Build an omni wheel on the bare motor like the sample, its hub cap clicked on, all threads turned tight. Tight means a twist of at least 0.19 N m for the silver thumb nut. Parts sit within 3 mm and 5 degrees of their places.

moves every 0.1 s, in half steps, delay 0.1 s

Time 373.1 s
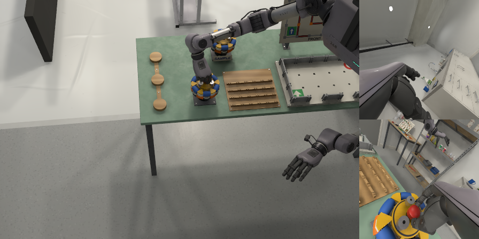C559 R536898549500600500545500411013t514527624i522565625m505544563r488542556l472539551e597837592 L619863405456565438564571530096t515512623i526395624m505394625r484394622l460398603e733857469

R500510500
R502512499
R502512499
R500512500
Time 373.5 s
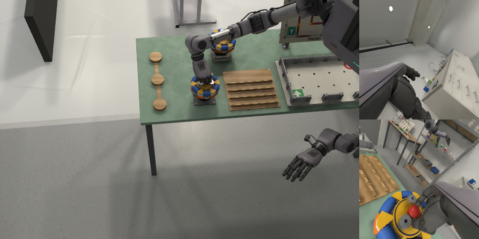C559 R536900549500600500545500411013t514527624i522565625m505544563r488542556l472539551e597837591 L619863405456565438564571530096t515512623i526395624m505394625r484394622l460398603e733857469

hold
R500502500
hold
hold
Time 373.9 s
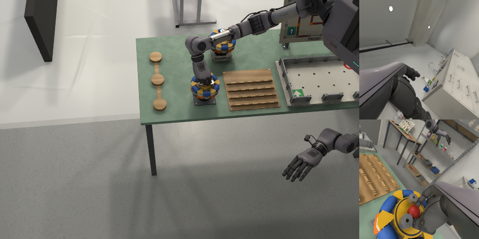C559 R536901549500600500545500411013t514527624i522565625m505544563r488542556l472539551e597838590 L619863405456565438564571530096t515512623i526395624m505394625r484394622l460398603e733857469

hold
Rt501505499i500496499
Rt499500500i500499500
Rt500499500i500501500
Rt500499500
Rt501499500i500501500
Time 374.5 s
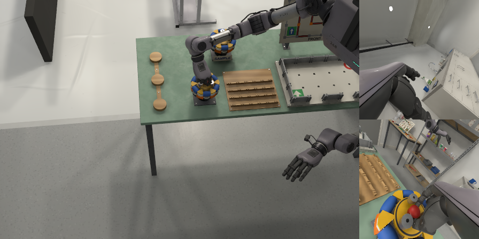C559 R536901549500600500545500411015t514526624i522566626m505544563r488542556l472539551e597838590 L619863405456565438564571530096t515512623i526395624m505394625r484394622l460398603e733857469

Ri500501500
Rt500499500i500502500
Rt500499500i500501500
R500490500t500497500i500502500
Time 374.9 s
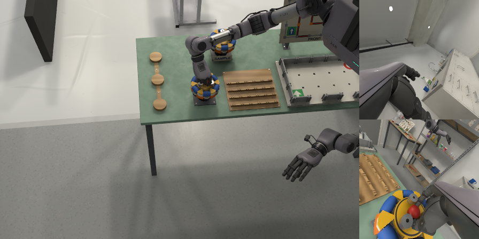C559 R536901549500600500545500411016t514525624i522568626m505544563r488542556l472539551e597838590 L619863405456565438564571530096t515512623i526395624m505394625r484394622l460398603e733857469

R500474500t500495500i500505500m500499504r500499503l500499503
R495466510m500499507r500499505l500499504
R487474527m500498507r500499505l500499505
R483492534m500500506r500499506l500499505
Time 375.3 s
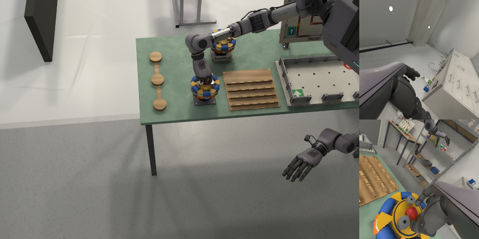C559 R535897550500600500545500411022t514521624i523572626m505543566r488541559l473539553e597836592 L619863404456565438564571530096t515512623i526395624m505394625r484394622l460398603e733857469

R488508529t501499500m500500505r500499505l500499504
R492516517l500499503
R498514507r500500502l500500502
R499512502
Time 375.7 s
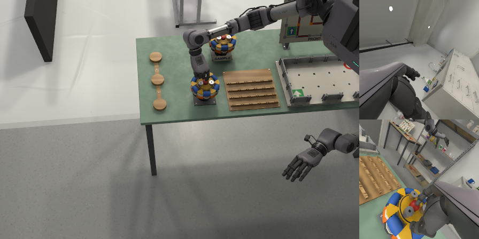C559 R533897556500600500545500411024t515520624i523574626m505543573r489540565l473537558e595834593 L619863405456565438564571530096t515512623i526395624m505394625r484394622l460398603e733857469

R500516500
R502516499
hold
R502506499
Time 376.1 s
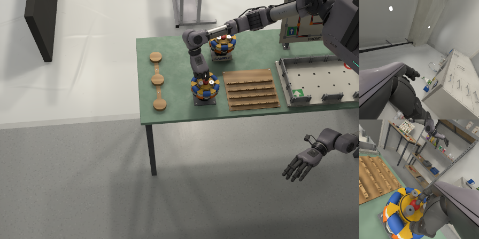C559 R533898556501600499545499411024t515519624i523574625m505543574r489540566l473538560e595834592 L619863405456565438564571530096t515512623i526395624m505394625r484394622l460398603e733857469

R500490500i500498501
R500482500
R500484500i500499500
hold
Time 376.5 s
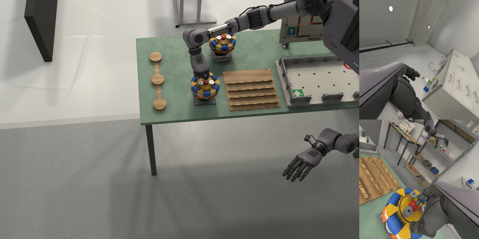C559 R533896556500600500545500411023t515519624i523573626m505543574r489540566l473538560e595833594 L619863405456565438564571530096t515512623i526395624m505394625r484394622l460398603e733857469

Ri500501500
Ri500501500
R499486502t500497500i501503500
R500462506t500494500i501507500
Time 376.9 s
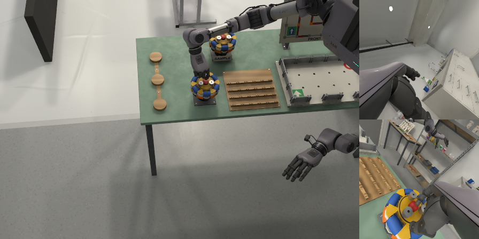C559 R533895556500600500545500411024t515519624i523573626m505543574r489540566l473538560e595833595 L619863405456565438564571530096t515512623i526395624m505394625r484394622l460398603e733857469

R501444525t500491500i501509500
R504440555t500489500i501511500
R507450579t500488500i501511500
R507462594t500491500i501509500
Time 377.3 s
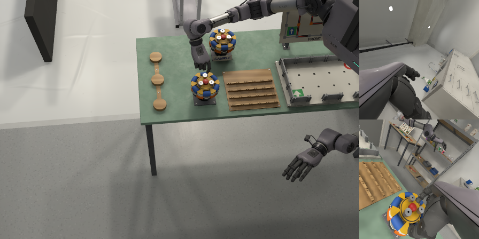C559 R533884563500600501545501411039t515509624i524584626m505543574r489540566l473538560e595826604 L619863404456565438564571530096t515512623i526395624m505394625r484394622l460398603e734857469

R505472588
R504482570i500502500
R504490541t500499500
hold
